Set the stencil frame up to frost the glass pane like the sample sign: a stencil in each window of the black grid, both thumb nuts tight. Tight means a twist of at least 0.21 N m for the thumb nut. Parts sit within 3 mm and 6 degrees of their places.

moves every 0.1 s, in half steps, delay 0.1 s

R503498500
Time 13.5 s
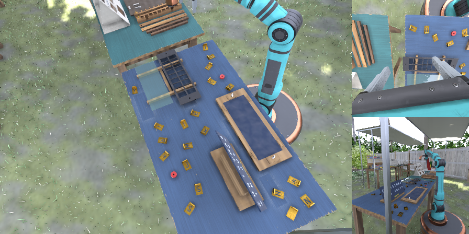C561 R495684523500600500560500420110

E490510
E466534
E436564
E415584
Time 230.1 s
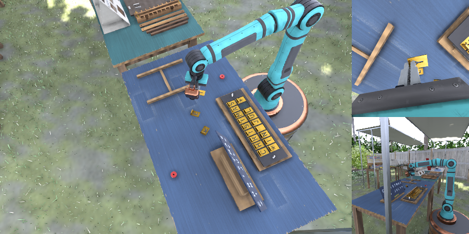C561 R505743422499600500597501475003

R644508455500454498500
R646508454498454498500
R645508455498456498500
R646508456498456498500
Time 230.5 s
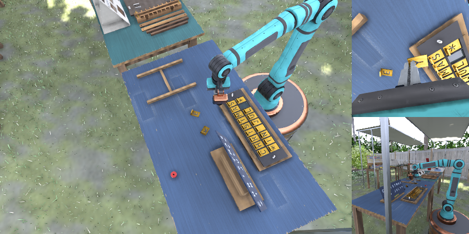C561 R532745414499600501600501504003

R633516459500458498500
R616530465498462498500
R583542474499474498500
R547546486499486497500
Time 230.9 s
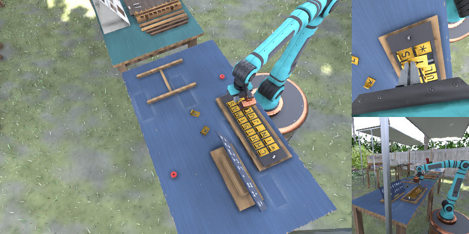C561 R557748406499600501595501531003

R517534494
R505518498
hold
R502498501
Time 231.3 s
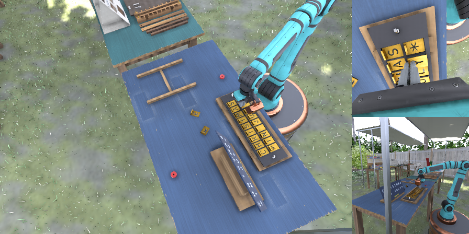C561 R562756404500600500593500537003

hold
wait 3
R499500502
hold
hold
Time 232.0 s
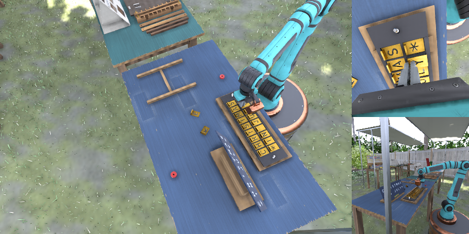C561 R562756404500600500593500537003

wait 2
R502500501
R502502501500498500500
R502506501
R501506503
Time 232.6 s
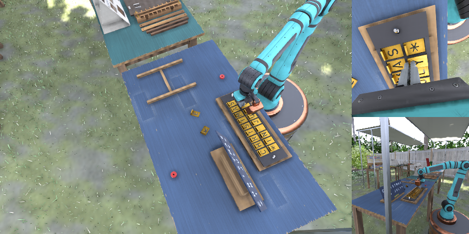C561 R562756404500600500593500537003

R501508503
R501508503
R502506501
hold
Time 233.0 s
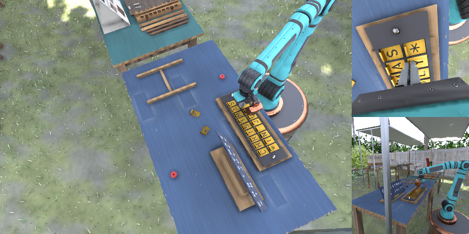C561 R562758404500600500593500537003

R502498501
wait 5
R502498501500500500539
hold
hold
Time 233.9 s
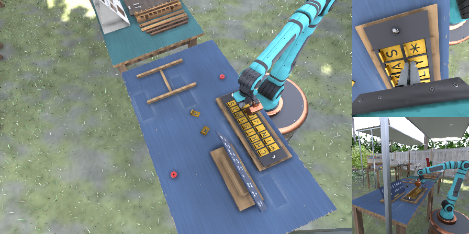C561 R562758404500600500593500537003

hold
hold
hold
R501494503
R501478503
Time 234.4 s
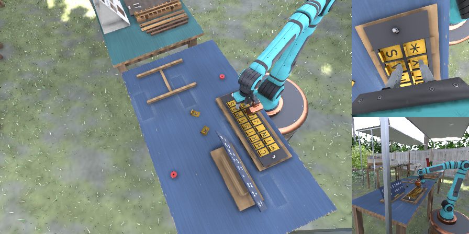C561 R562758404500600500593500537042

R497458512499496502500
R487440542499484502500
R474436580500470500500
R463448613500458500500
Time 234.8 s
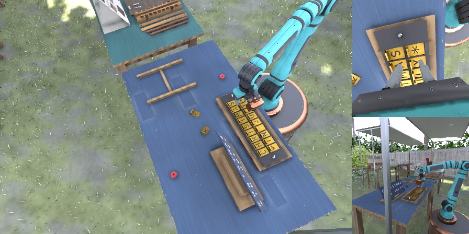C561 R561751409500600500590500543042

R458468631500450500500
R458488636502448501500
R457496634502448501500
R457504632503450500500
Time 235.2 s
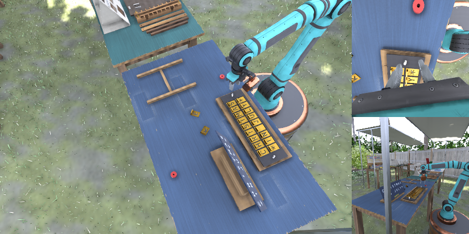C561 R553745431500600499573501568042

R457508633503450500500
R461522624504454502500
R464542609502460503500
R474558581504470502500
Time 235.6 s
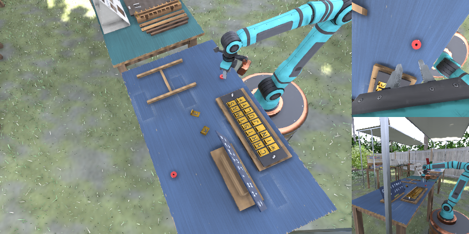C561 R545748454500600499549501587042

R487562548503482501500
R496548520
R501528506
hold
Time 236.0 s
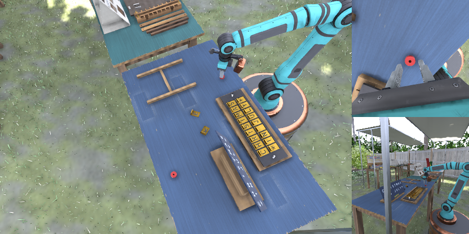C561 R543758463500600499539501592042

hold
hold
R502510499
R502520499
R500528500
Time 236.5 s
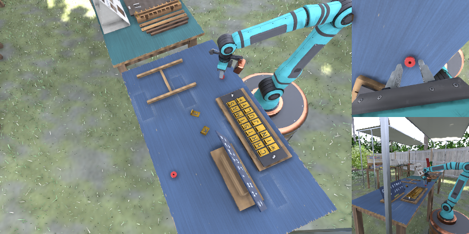C561 R543759463500600500539500592042

R500528500
R501518502
R503508501
hold
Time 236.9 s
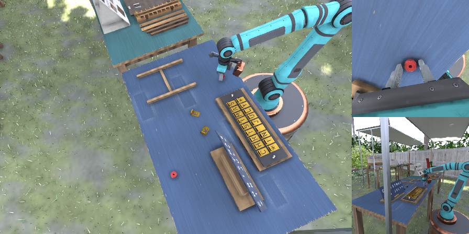C561 R543764462500600500539500592042

hold
R503498501500500500460
R503498501500500500460
R503498501500500500460
R501498502500500500490
